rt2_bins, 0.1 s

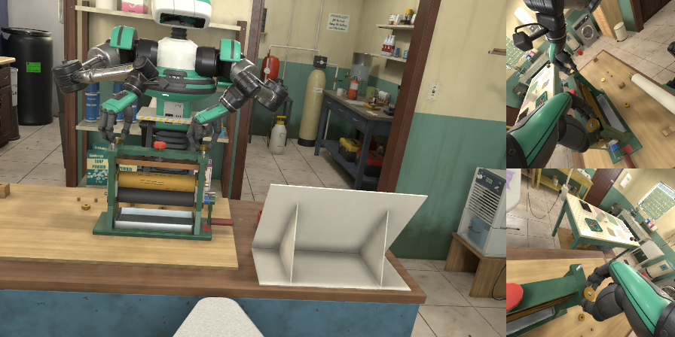R 546 -127 278, 2 0 -100, 72 -69 2, 20, tips 15 30 124, 23 64 124, 6 65 124, -10 40 62, -21 40 56. L 544 122 278, 0 -1 -100, 3 100 -1, 19, tips 16 -30 124, 23 -63 125, 6 -64 124, -9 -40 60, -21 -40 55. Base. Camera 1789 88 630, -94 14 -31, 11 99 12

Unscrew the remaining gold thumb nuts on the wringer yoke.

0 128 128 128 128 128 147 241 128 128 128 128 128 128 128 128 128 128 128 127 128 128 128 128 128 128 128 128 147 243 127 130 129 128 128 128 128 128 128 128 128 128 128 128 127 128 128 128
